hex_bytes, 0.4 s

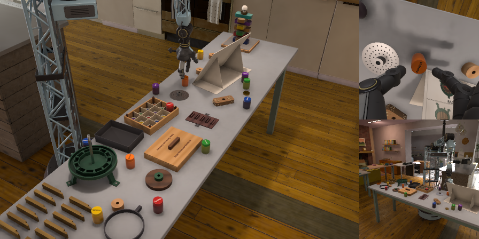R 44 1098 1993, 3 100 5, 37 -5 93, 57, tips 0 -41 176, 30 124 157, 0 39 178, -30 125 157. Base. Camera 1194, 1 59 81, 100 -1 0

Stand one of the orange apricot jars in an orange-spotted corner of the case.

7F081F93D80A81A803B3B8008528008008008008007AB801800800800800800800
